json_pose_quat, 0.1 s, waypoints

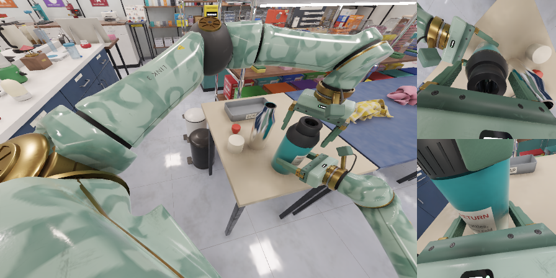R 591 48 65, 25 92 -32, 97 -26 0, 85. L 592 48 174, 0 0 -100, -4 100 0, 104. Base. Camera 171 54 469, 51 47 -72, 68 -74 0
{"right": {"position": [0.591, 0.048, 0.065], "rotation": [0.354, -0.644, -0.493, -0.466], "gripper": 0.085}, "left": {"position": [0.592, 0.048, 0.174], "rotation": [0.001, 0.019, -1.000, 0.001], "gripper": 0.104}, "base": [0.000, 0.000, 0.000]}

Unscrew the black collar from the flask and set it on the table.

{"right": {"rotation": [0.357, -0.644, -0.492, -0.464], "gripper": 0.075}, "left": {"position": [0.591, 0.049, 0.174], "rotation": [0.003, 0.022, -1.000, 0.002]}, "base": [0.000, 0.000, 0.001]}
